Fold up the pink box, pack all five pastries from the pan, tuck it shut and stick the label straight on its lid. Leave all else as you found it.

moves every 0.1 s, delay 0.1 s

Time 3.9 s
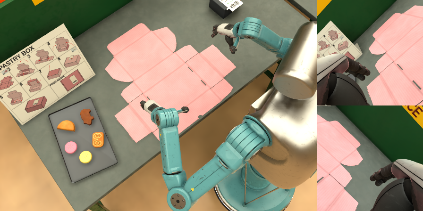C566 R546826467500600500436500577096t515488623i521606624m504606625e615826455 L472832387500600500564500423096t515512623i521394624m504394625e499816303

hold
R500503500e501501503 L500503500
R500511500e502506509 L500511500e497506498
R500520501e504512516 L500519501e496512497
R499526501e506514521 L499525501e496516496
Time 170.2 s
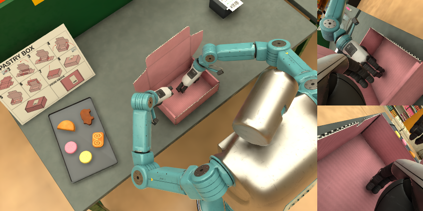C566 R508877442490599511422499437060t514506624i520579625m505583625e600820449 L478849412485597520423501436060t515491624i521416626m504416625e464834327

hold
hold
hold
L498502501
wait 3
R502510499 L486502485499494499500
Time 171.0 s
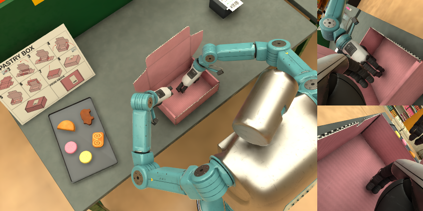C566 R508877442490599511422499437060t514506624i520579625m505583625e600820449 L478850412485597520423501436060t515491624i521416626m504416625e464834327

R502507499 L472502469499488498500
R502503499 L466502461500485498500
R502498499 L466502462500484498500e498500456
R501482500500501499500 L467502462499484498500e500498458
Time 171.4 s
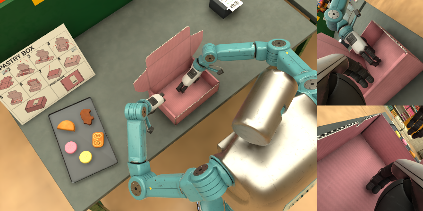C566 R508876442490599511422499437059t514508624i520581625m505583625e600820449 L468850402485597517433503426060t515491624i521416626m504416625e462834314

R500464502t501500500i501502500m500501500 L467502461499484499500e501495458
R500454503500501500500t500499500 L467503461499485499500
R501455503500502500500i500501500 L467503462499485498500
R504458507500503501500 L467502462499484498500
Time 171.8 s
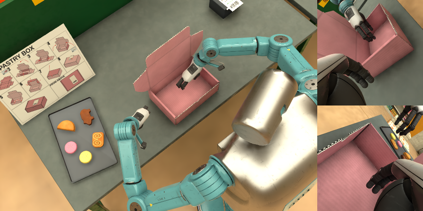C566 R509864442491599511421500438059t515510624i521584625m505584625e601815452 L454851385483598513452503413060t515491624i521416626m504416625e462833297

R510463513500504503500 L467502462499484499500
R521477526500507507500 L467502461499485499500e509493469
R531492537500510511500 L467503461499485499500
R536501542499512513500 L467503462499484498500
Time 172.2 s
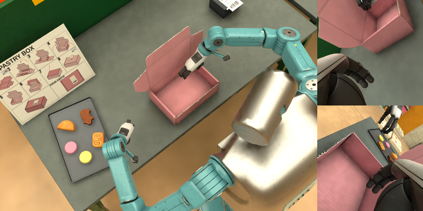C566 R513849448486598512417496444060t515509624i521584625m505584625e609809455 L439851369484598509473504404060t515491624i521416626m504416625e464829282

R537503542500512514500e556501495 L467502462499484498500
R536503541500512514500e552499492 L467502462499485499500
R536503540500512513500e547499489 L467502461499485499500
R537503536499512513500e544498487 L467502461499484499500
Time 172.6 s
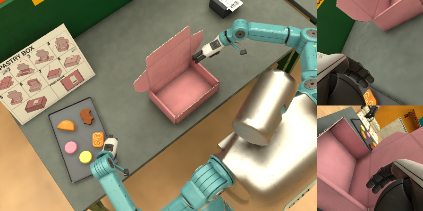C566 R530849467468593517411476461060t515509624i521584625m505584625e637810451 L423852351485599504498504400060t515491624i521416626m504416625e469827271

R538502530498513513500 L467503462499484499500
R538501519496514512500 L467503462499484498500
R536500508493515510500 L467502461499485498500
R534500497491515508500 L467502461499485499500
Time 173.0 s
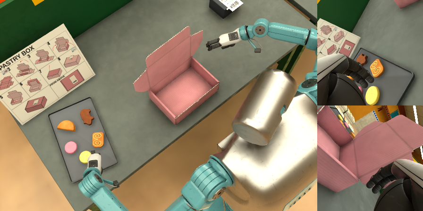C566 R546849478455587521411459480060t515509624i521584625m505584625e654807444 L409853335487599501521503402060t515491624i521416626m504416625e470826268

R531500489491514508500 L468502463499485499500
R524500488492511506500 L474502471499488499500
R517500490494507504500 L481501479499491499500
R513500491495506503500 L485501484499493500500
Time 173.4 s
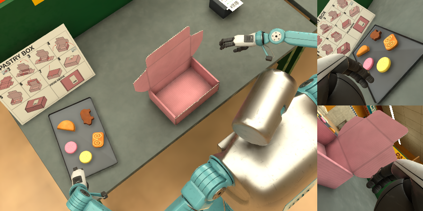C566 R556849474450584520414449500060t515509624i521584625m505584625e664801438 L398854322489599498538502407060t515491624i521416626m504416625e470824268

R513501491495506503500 L486501484499493500500
R512500491495505503500 L488501486500494500500
R511501491495505502500
R510501492496504502500 L498500498
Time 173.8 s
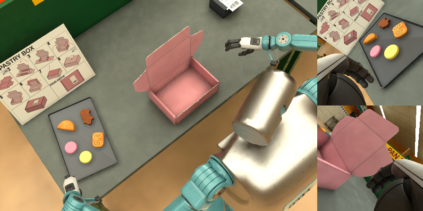C566 R561848470448583518417445511060t515509624i521584625m505584625e669798434 L392854316491600497547501412060t515491624i521416626m504416625e468822268

R510500493496504502500
R511500493496505502500
R510500492496505502500
R509500494497504502500
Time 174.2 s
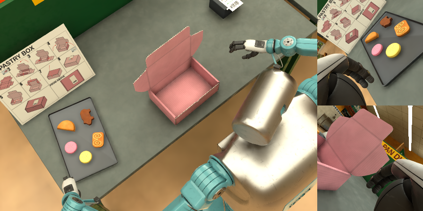C566 R565848467446583516420444519060t515509624i521584625m505584625e673798429 L391854315490599497547502412060t515491624i521416626m504416625e468822268

R506500497
hold
hold
hold
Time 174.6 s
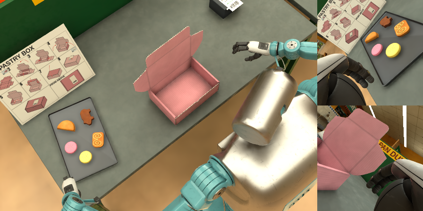C566 R568848465445582516421443524060t515509624i521584625m505584625e675799426 L391854315490599497547502412060t515491624i521416626m504416625e468822268

hold
hold
L501499500
hold
L501499499
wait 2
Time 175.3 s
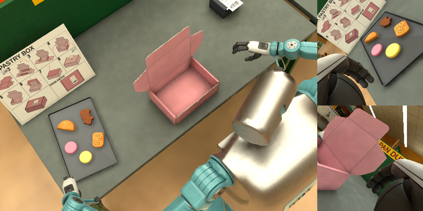C566 R568848465445582516421443524060t515509624i521584625m505584625e675799426 L391854315490599497547502412060t515491624i521416626m504416625e469822267

hold
B499502497
B497509487
B495518475
B492527463
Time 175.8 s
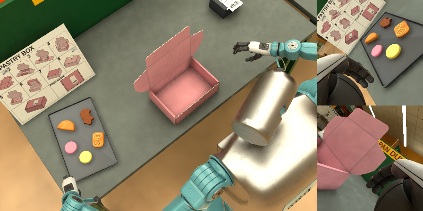C566 R570849464445582517422443525060t515509624i521584625m505584625e676799423 L391853317490599497546501411060t515491624i521416626m504416625e467822268

B490535452
B488541442
B487546435
B487550430
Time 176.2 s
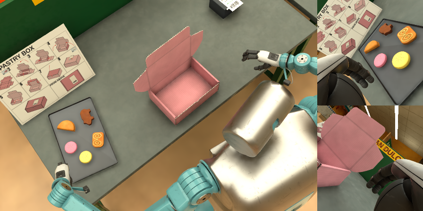C566 R579848452448582525426443536060t515509624i521584625m505584625e679799396 L381854331490599498533501406060t515491624i521416626m504416625e450822272

B487553427
B486554425
B486553426
B487551430
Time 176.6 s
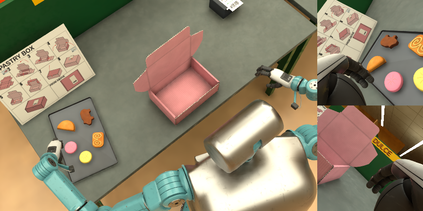C566 R590848430455582536436443551060t515509624i521584625m505584625e675799353 L371854357490599500511501401060t515491624i521416626m504416625e424822284

L500500501 B488547435
B489541442
B490534451
B492527461
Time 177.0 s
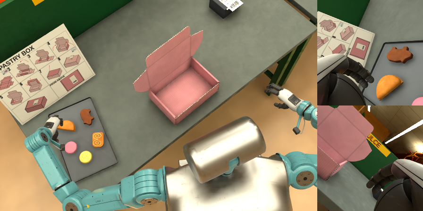C566 R597848407464582545449443564060t515509624i521584625m505584625e661799311 L366854384490599502489501401060t515491624i521416626m504416625e401822303

B494519472
B497511485
hold
hold
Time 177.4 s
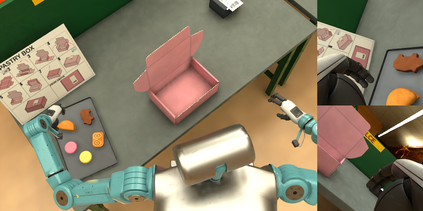C566 R598848399468582547454443568060t515509624i521584625m505584625e657799301 L366854393490599503482501402060t515491624i521416626m504416625e396822308

hold
hold
hold
hold
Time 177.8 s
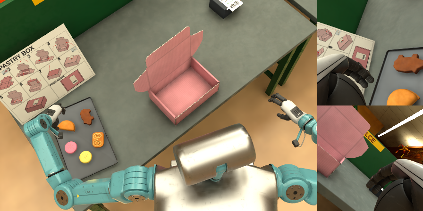C566 R598848400467582547454443568060t515509624i521584625m505584625e657799302 L366854393490599503482502402060t515491624i521416626m504416625e396822308

L502511503t500502500i500497499m500498500
L503523506499500500500t500507500i500493499m500493500
L503528508499499500500i500493500
L504526508499499501500i500496500
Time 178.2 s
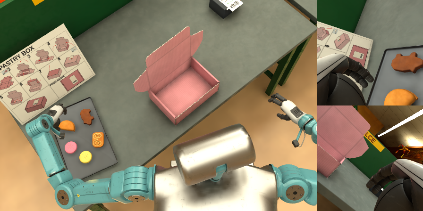C566 R598848400467582547454443568060t515509624i521584625m505584625e657799302 L367858394490599503482501402065t515493624i521413625m504413625e397824308

L503516505
L501506501
hold
hold
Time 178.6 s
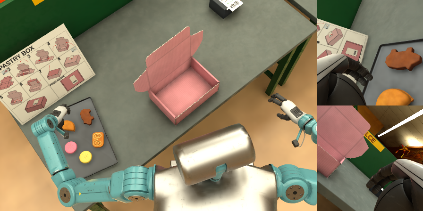C566 R598848400468582547454443568060t515509624i521584625m505584625e657799302 L368865396489599502483500402073t515498624i521409625m504409625e398826310

hold
L500511500500502500500t500494500i500506500m500505500
L499522501500503500500
L499525501m500505500
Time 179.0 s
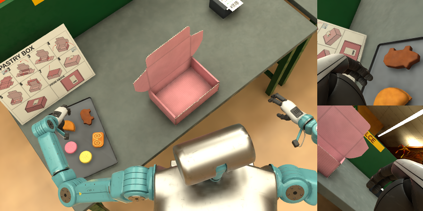C566 R598848400467582547454443568060t515509624i521584625m505584625e657799302 L368868396490599502481500402068t515495624i521412625m504411625e399826310

L499520500500501500500t500496500i500503500m500501500
L500514499t500499500i500500501m500501500
L500508500m500501500
L500504500i500499500
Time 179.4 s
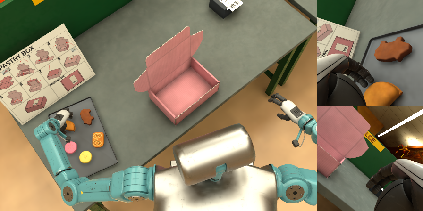C566 R598848400467582547454443568060t515509624i521584625m505584625e657799302 L367876396490599502479500402061t515491624i521415626m504414625e401829311

L500502500
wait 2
Lt500497500i500503500m500503500
Lt500495500i500505500m500505500
Lt500495500m500505500
Lt500495500i500505500m500505500
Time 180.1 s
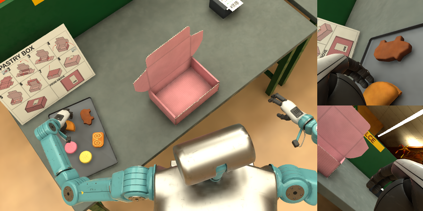C566 R598848400467582547454443568060t515509624i521584625m505584625e657799302 L367876397490599503479500402056t515488624i521417625m504418625e401829311

Lt500496500i500505500m500505500
Lt500496500i500505500m500505500
Lt500496500i500505500m500505500
Lt500496500i500505500m500505500
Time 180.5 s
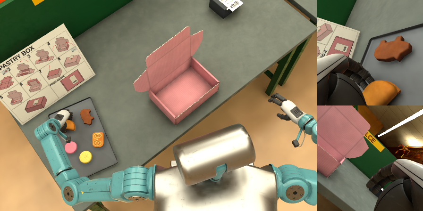C566 R598848400467582547454443568060t515509624i521584625m505584625e657799302 L367876397490599503480500402048t515484624i521420625m504423625e401829311

Lt500501500i500505500m500500499
Li500505500m500499500
Li500505500
Li500502500
Lt500494500i500503500m500502500
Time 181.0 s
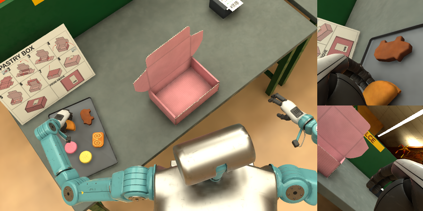C566 R598848400467582547454443568060t515509624i521584625m505584625e657799302 L367876397490599503480501402046t515485624i521424626m504424625e401829311

Lt501489499i500506499m500503499
Lt501485498i500508499m500504499
Lt501487498i500509498m500504499
Lt501487498i500511498m500506499
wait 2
L500491499t500487498
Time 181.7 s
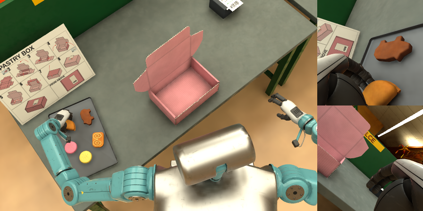C566 R598848400467582547454443568060t515509624i521584625m505584625e657799302 L367876397490599503480500402042t515482624i521425625m504425625e401829311

L501479499
L504463500
L511455501500501500500
L528463502499503500500
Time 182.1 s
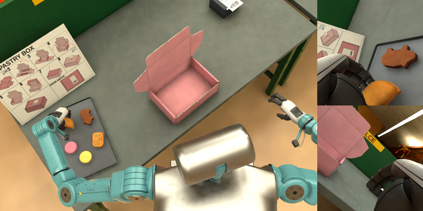C566 R598848400467582547454443568060t515509624i521584625m505584625e657799302 L369865396489599502479500402042t515482624i521425625m504426625e399827310

L544478502498505499500
L553488502498506499500
L556492502498506499500
L557493502498506499500
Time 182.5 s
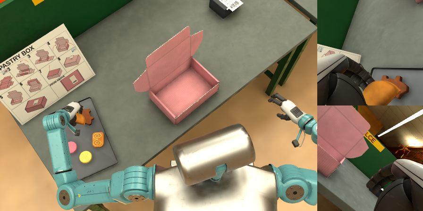C566 R598848400468582547454443568060t515509624i521584625m505584625e657799302 L387856397490599501473498404042t515482624i521425625m504426625e398825307

L557493502498506499500
L556492502498506499500
L556492502498506499500
L556492503498506499500
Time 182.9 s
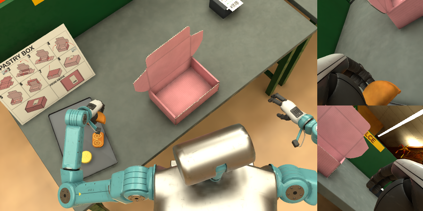C566 R598848400468582547454443568060t515509624i521584625m505584625e657799302 L414853397490599498464495407042t515482624i521425625m504426625e399826309

L556492502498507498500
L556492502498507498500e503503524
L556492503498506499500e507506530
L556493507499506499500e512509536
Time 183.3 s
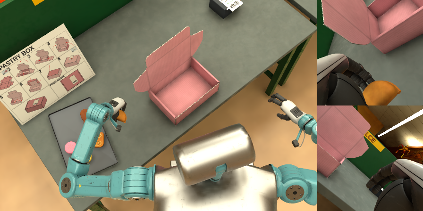C566 R598848400468582547454443568060t515509624i521584625m505584625e657799302 L435850397490599496456492411042t515482624i521425625m504426625e399826316

L555494510499507499500e518511540
L553495516500507499500e524513544
L550496523501507499500e529512545
L545498529501507499500e532510543
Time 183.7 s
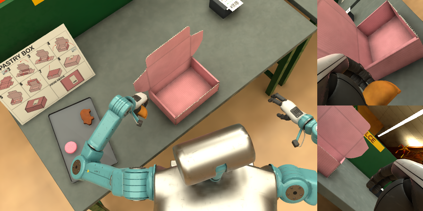C566 R598848400468582547454443568060t515509624i521584625m505584625e657799302 L458848402490599496448492415042t515482624i521425625m504426625e407830333

L541499534502507499500
L539500537502507499500
L538501539503507499500
L537502539503508499500
